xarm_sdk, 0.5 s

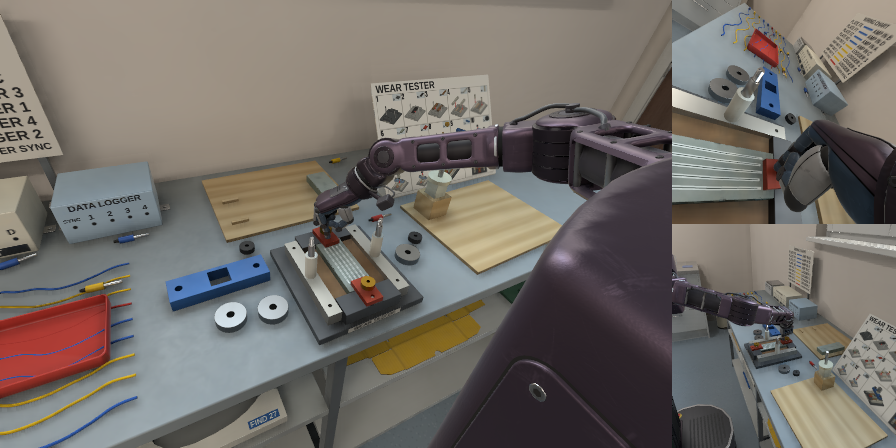R 562 -109 67, 0 0 -100, 47 88 0, 0, tips 18 37 68, 14 42 105, 5 37 63, -9 34 56, -19 32 50. Base. Camera 82 148 514, 69 -39 -61, -44 -90 7
arm.set_servo_cartesian([562.3, -109.3, 66.7, -179.9, 0.2, 151.8])
arm.set_gripper_position(0)
arm.move_thumb(17.8, 37.0, 67.6)
arm.move_index(14.1, 42.0, 105.1)
arm.move_middle(4.9, 36.6, 62.7)
arm.move_ring(-8.7, 33.9, 55.8)
arm.move_little(-19.2, 32.2, 49.9)
base.move(0.0, 0.0, 0.0)

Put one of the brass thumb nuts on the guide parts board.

arm.set_servo_cartesian([570.0, -114.2, 94.0, -179.9, 0.0, 151.7])
arm.move_thumb(18.4, 37.0, 67.7)
arm.move_index(14.6, 40.2, 104.3)
arm.move_middle(5.2, 36.5, 62.9)
arm.move_ring(-8.7, 33.5, 56.0)
arm.move_little(-19.1, 32.2, 49.8)
base.move(-0.1, -0.5, -0.1)
